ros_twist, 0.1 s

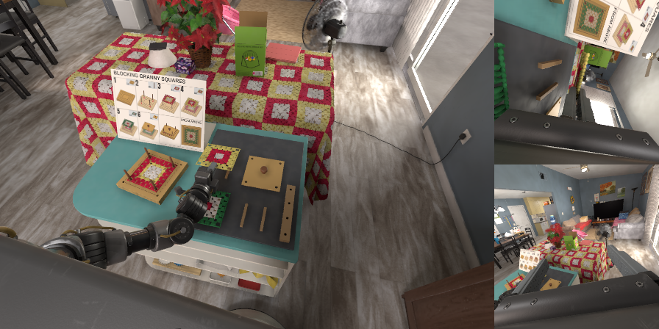R 467 -424 1402, 86 50 -7, 51 -86 6, 110. L 604 287 890, 97 5 -22, 22 1 98, 5. Base. Camera 124 20 1584, 59 17 -79, 27 -96 0

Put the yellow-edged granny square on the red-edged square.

right_twist: {linear: {x: 0.000, y: 0.000, z: 0.000}, angular: {x: 0.00, y: 0.00, z: 0.00}}
right_gripper: {position: 0.110}
left_twist: {linear: {x: -0.158, y: 0.102, z: 0.106}, angular: {x: 0.04, y: -0.45, z: -0.08}}
left_gripper: {position: 0.000}
cmd_vel: {linear: {x: 0.000, y: 0.000}, angular: {z: 0.00}}
